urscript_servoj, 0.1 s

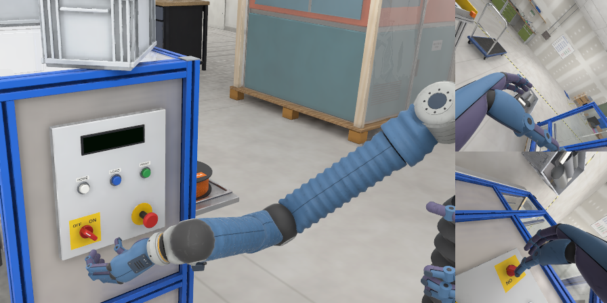R joints 46 32 -25 94 -20 -93 -43, 834 -540 777, -3 -98 -17, 87 6 -48, 40, tips 15 14 144, 23 69 142, 6 68 142, -10 70 137. L joints 43 20 -17 139 20 -81 120, 665 77 1048, 53 -85 -5, -81 -53 25, 116, tips 15 27 139, 23 -111 142, 6 -111 142, -11 -111 137. Torso joints 219. Camera 1295 371 1401, -61 -71 -36, -77 64 5
servoj([0.8062, 0.5534, -0.4305, 1.6369, -0.3421, -1.6216, -0.7575]) # right
rq_move(168) # right
set_thumb([0.015, 0.014, 0.144]) # right
set_index([0.023, 0.069, 0.142]) # right
set_middle([0.006, 0.068, 0.142]) # right
set_ring([-0.010, 0.070, 0.137]) # right
servoj([0.7470, 0.3498, -0.3039, 2.4240, 0.3493, -1.4127, 2.1008]) # left
rq_move(0) # left
set_thumb([0.015, 0.027, 0.139]) # left
set_index([0.023, -0.111, 0.142]) # left
set_middle([0.006, -0.111, 0.142]) # left
set_ring([-0.011, -0.111, 0.137]) # left
set_torso([0.219])

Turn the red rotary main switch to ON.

servoj([0.8513, 0.5735, -0.5029, 1.5830, -0.3326, -1.6649, -0.9120]) # right
set_index([0.023, 0.068, 0.142]) # right
set_middle([0.006, 0.069, 0.142]) # right
servoj([0.7472, 0.3500, -0.3037, 2.4241, 0.3502, -1.4127, 2.1006]) # left
